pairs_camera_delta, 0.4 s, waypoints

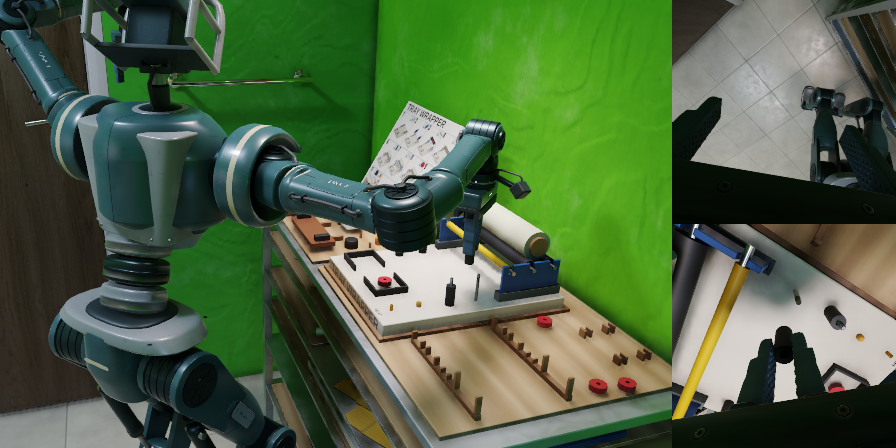R 253 41 1262, -3 92 38, -48 32 -82, 16. L -506 -365 1707, -3 93 37, 85 21 -47, 110. Base. Camera 640, 3 -93 -37

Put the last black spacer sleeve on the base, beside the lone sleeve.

R: position x=+14 y=+12 z=-28 rotation rx=-0.4 ry=-0.6 rz=+0.0 grip=-8 | L: position x=+0 y=+0 z=+0 | base forward=-1 left=-1 turn_left=+0.0
